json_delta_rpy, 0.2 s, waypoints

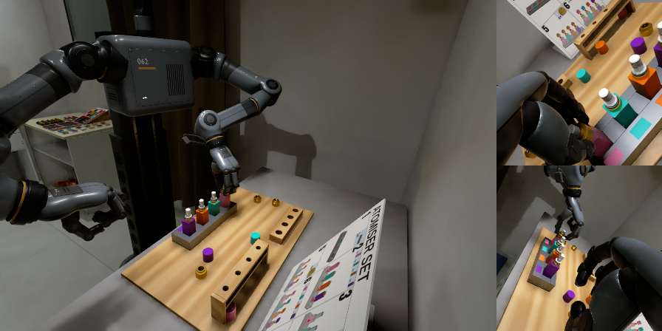R 470 -355 181, 1 34 -94, 4 94 34, 9, tips 18 28 107, 25 64 109, 6 44 75, -13 40 67. L 424 1 102, 0 1 -100, -99 11 0, 20, tips 17 -28 123, 25 -64 125, 6 -66 125, -13 -42 57. Camera 925 -482 493, -58 70 -40, 76 65 4

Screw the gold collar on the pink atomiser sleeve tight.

{"right": {"position": {"x": 0.3, "y": -0.1, "z": -0.6}, "thumb": {"thumb_x": 0.0, "thumb_y": -0.1, "thumb_z": 0.0}, "index": {"index_x": -0.5, "index_y": -0.3, "index_z": -0.1}, "middle": {"middle_x": 0.0, "middle_y": 0.2, "middle_z": -0.4}, "ring": {"ring_x": -0.2, "ring_y": 0.0, "ring_z": -0.6}}, "left": {"position": {"x": -0.1, "y": 0.7, "z": -1.0}, "rotation": {"roll": 0.0, "pitch": 0.0, "yaw": -26.0}, "grip": 0.06, "thumb": {"thumb_x": 0.1, "thumb_y": -9.7, "thumb_z": -2.0}, "index": {"index_x": 0.0, "index_y": 5.0, "index_z": -1.0}, "middle": {"middle_x": 0.0, "middle_y": 5.0, "middle_z": -1.4}, "ring": {"ring_x": 0.1, "ring_y": -0.3, "ring_z": -0.4}}}
